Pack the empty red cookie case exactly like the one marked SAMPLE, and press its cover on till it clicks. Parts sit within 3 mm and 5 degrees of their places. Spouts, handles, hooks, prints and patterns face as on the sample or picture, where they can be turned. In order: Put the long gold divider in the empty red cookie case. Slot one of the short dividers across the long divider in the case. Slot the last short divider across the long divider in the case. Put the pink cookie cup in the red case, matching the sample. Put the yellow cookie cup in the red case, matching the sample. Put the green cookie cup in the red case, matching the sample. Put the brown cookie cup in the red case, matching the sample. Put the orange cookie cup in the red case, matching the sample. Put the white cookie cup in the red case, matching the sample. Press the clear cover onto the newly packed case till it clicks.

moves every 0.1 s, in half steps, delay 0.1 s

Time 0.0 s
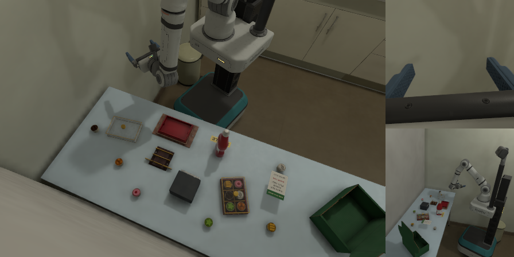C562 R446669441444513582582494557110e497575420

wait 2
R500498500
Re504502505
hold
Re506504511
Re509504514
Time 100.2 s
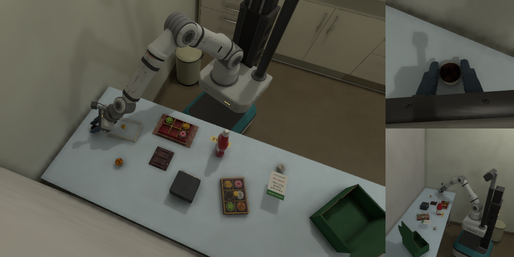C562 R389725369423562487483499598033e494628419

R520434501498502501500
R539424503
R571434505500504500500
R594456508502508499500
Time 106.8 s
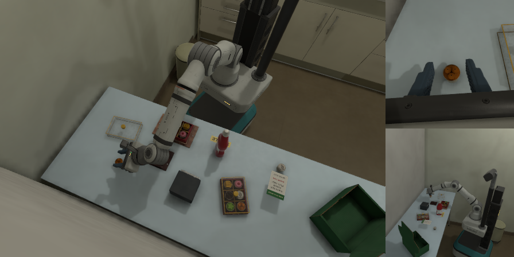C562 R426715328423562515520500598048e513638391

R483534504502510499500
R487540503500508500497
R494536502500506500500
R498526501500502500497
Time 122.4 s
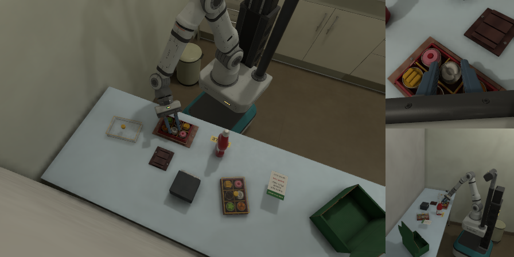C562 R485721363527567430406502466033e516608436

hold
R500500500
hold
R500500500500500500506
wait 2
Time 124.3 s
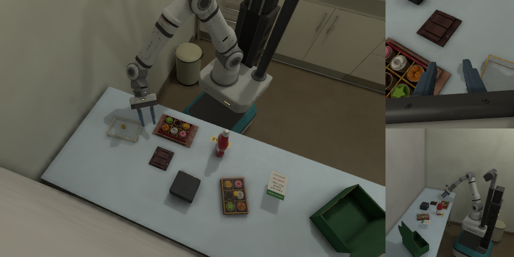C562 R451712368516566426402502480039e504612440

R396492514500514500500
R405492513498512501500
R428494509
R453496507500504500500
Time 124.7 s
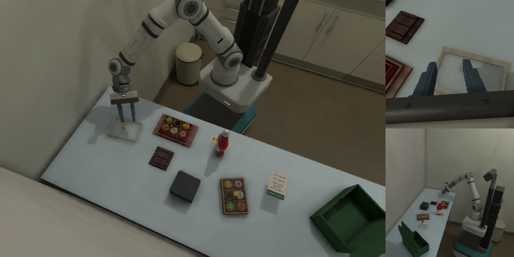C562 R430710371509565425401501489039e495618440

R476498503
hold
hold
hold
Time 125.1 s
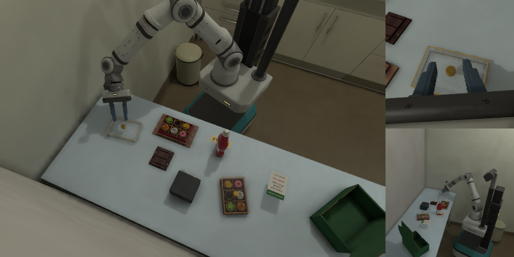C562 R425710371509566425400502490039e493619440

hold
R505510490500500503500
R506524482
R504540478497500503500
R503548482
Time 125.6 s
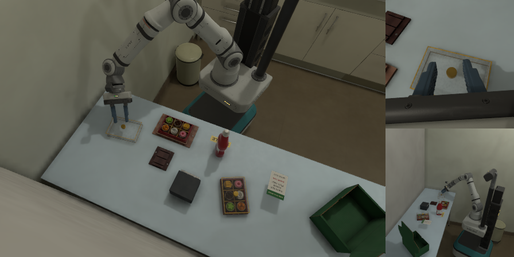C562 R426714369508566425400500490039e492621438

R502544490498500501500
R502530496
R500514500
hold
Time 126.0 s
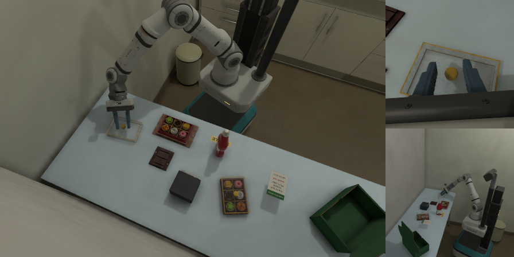C562 R427722367507565424400500490039e489624437

hold
R500498500500500500461
R500500500
hold
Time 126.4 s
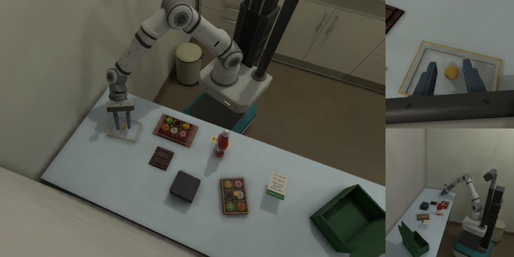C562 R427722367507565424400500490034e489624437

hold
hold
hold
hold
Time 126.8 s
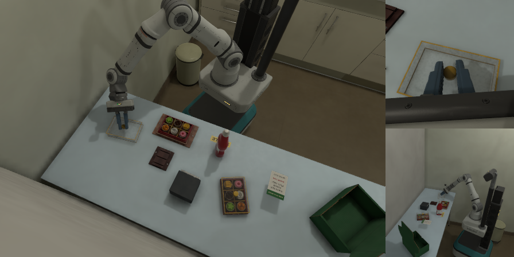C562 R426722367507565424400500490018e489624437

hold
R501482502
R506464500
R525448502
R548444501500504500500
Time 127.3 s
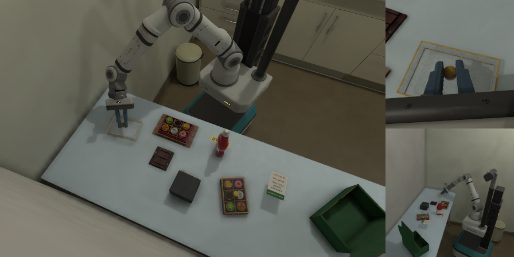C562 R428716367507565424400500490018e493620438

R575452501500506500500
R594470501500506500500
R599486501500506500500
R602492502500508500500
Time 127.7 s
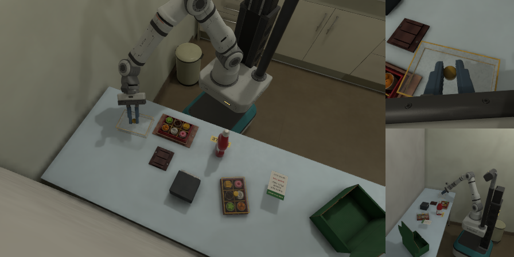C562 R446709367503565424400499495018e509610441

R602496502500508500500
R603496500500506500500
R602498502500506500500
R602498502502506499500
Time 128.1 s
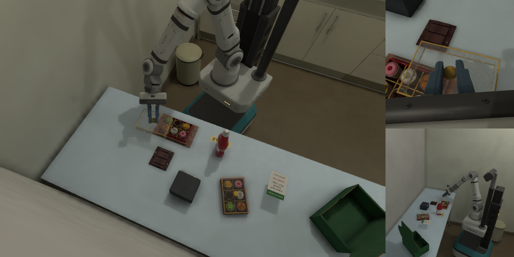C562 R468708367498565424400498501018e524603445

R596502501502506499500
R584510502500504500500
R557516501
R530520501
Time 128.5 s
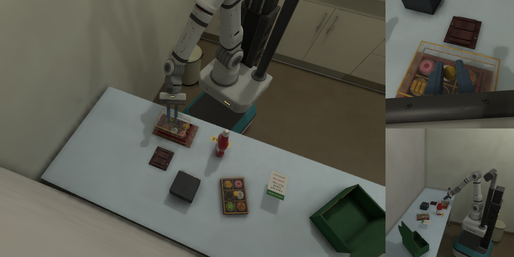C562 R485710367495565424400498505018e535600448

R513514499
hold
hold
R497500500500502500500
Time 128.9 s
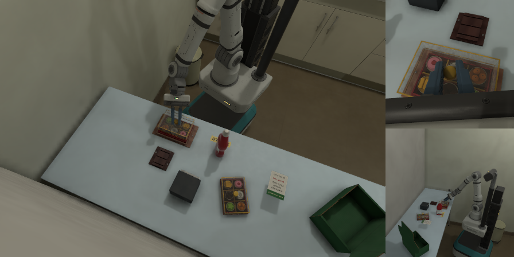C562 R487711367496565424400499504018e534600447

hold
hold
R500498500
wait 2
R500500500
hold
R500504500
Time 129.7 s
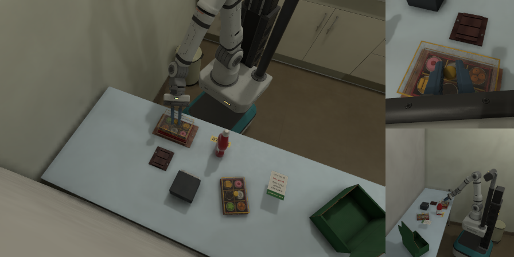C562 R487711367495565424400499505018e534600447

R497508500502498499500
R497510500
R497510500
R500512500
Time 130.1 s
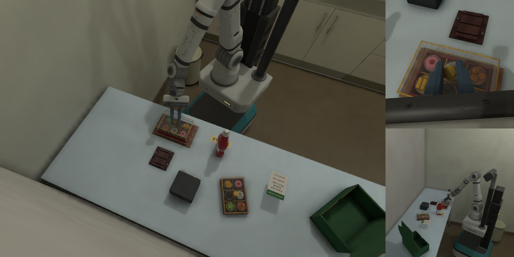C562 R486713367496565425400499504018e533600446

R500512500
R501512502
R501510502
R500512500
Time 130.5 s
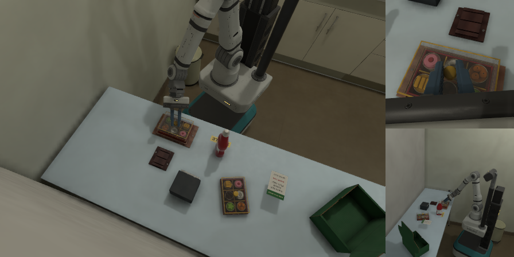C562 R486716367496565424400499504018e531601444

R500512500
R500508500
R500500500
hold
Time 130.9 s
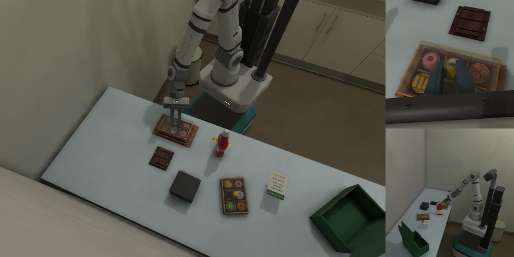C562 R486717367496565424400499504018e530601444

hold
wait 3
R500504500
R500508497
R500512497
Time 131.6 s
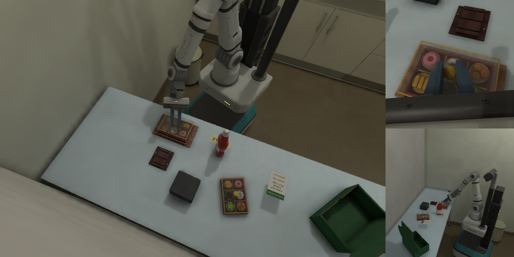C562 R486717367496565424400499504018e530601444

R500516497
R500518494
R500520494
R500522494
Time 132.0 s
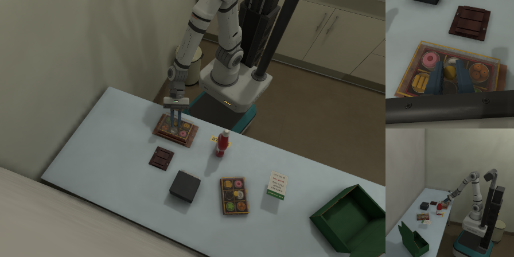C562 R486717367496565424400499504018e529602443

hold
hold
R500516497
R500512497
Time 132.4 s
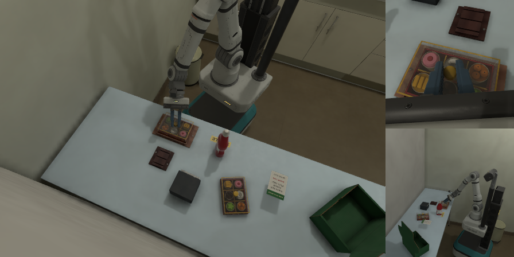C562 R486717367496564424400499504018e529602443

R500504500
R500498500
R501496502
hold
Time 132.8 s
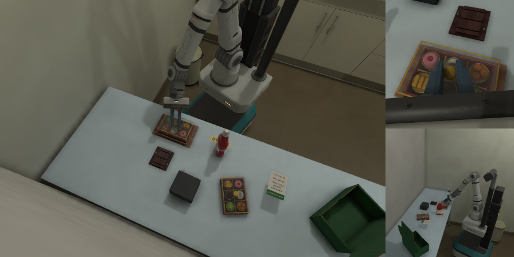C562 R486717367496565424400499504018e530601444

hold
hold
R500500500
R500502500499500498520
hold
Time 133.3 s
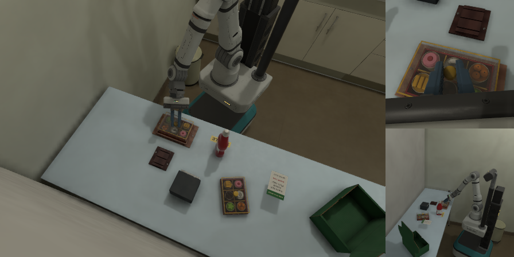C562 R486717367496565424400500504020e530601444

hold
hold
hold
hold
R500486500
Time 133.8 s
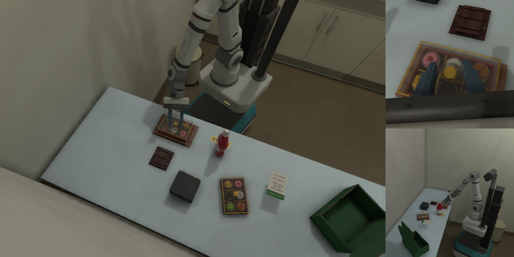C562 R486717367497565424400500504038e530601444

R498470501500500500540
R501448507501500502540
R500434516500500500540
R502428527500500500538
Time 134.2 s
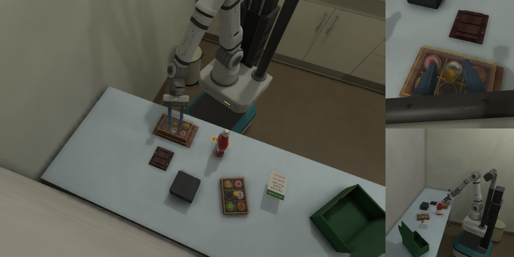C562 R486709368496566425400499504047e538599450

R502434533
R502450527
R500468518
R499486508
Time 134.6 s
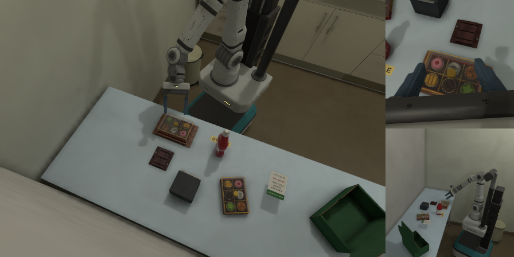C562 R487697374496566425400500505080e547597458

R500494503
hold
hold
hold
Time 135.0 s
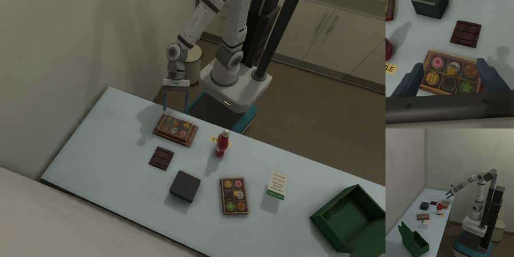C562 R487696375496566425400500504080e548597459

hold
hold
hold
hold
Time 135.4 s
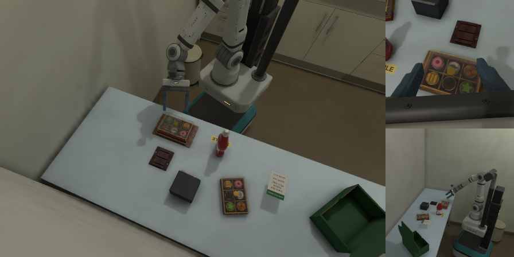C562 R487696375496566425400500504080e548597459

hold
hold
hold
hold
